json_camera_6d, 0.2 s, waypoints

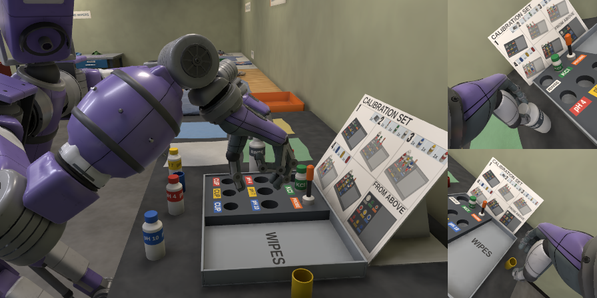R 57 52 549, 3 93 36, 98 -10 19, 44, tips 15 17 124, 24 76 125, 6 76 125, -10 40 66. L 107 -42 1071, 3 93 35, -99 -2 13, 20, tips 14 -28 124, 24 -62 126, 6 -64 125, -10 -41 58. Base. Camera 480, -3 -93 -36
{"right": {"position": [0.057, 0.052, 0.549], "rotation": [-0.210, -0.342, 0.916, 0.977, -0.102, 0.186], "gripper": 0.044, "thumb": [0.015, 0.017, 0.124], "index": [0.024, 0.076, 0.125], "middle": [0.006, 0.076, 0.125], "ring": [-0.010, 0.040, 0.066]}, "left": {"position": [0.107, -0.042, 1.071], "rotation": [-0.128, 0.356, -0.926, -0.991, -0.015, 0.131], "gripper": 0.020, "thumb": [0.014, -0.028, 0.124], "index": [0.024, -0.062, 0.126], "middle": [0.006, -0.064, 0.125], "ring": [-0.010, -0.041, 0.058]}, "base": [0.000, 0.000, 0.000]}

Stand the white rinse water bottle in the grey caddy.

{"right": {"position": [0.056, 0.052, 0.549], "rotation": [-0.210, -0.342, 0.916, 0.977, -0.103, 0.186], "gripper": 0.043, "thumb": [0.015, 0.017, 0.124], "index": [0.024, 0.075, 0.125], "middle": [0.006, 0.077, 0.125], "ring": [-0.010, 0.040, 0.066]}, "left": {"position": [0.106, -0.062, 1.063], "rotation": [-0.128, 0.356, -0.926, -0.991, -0.014, 0.132], "gripper": 0.005, "thumb": [0.017, -0.051, 0.117], "index": [0.021, -0.048, 0.122], "middle": [0.006, -0.054, 0.121], "ring": [-0.010, -0.042, 0.056]}, "base": [0.000, 0.000, 0.000]}
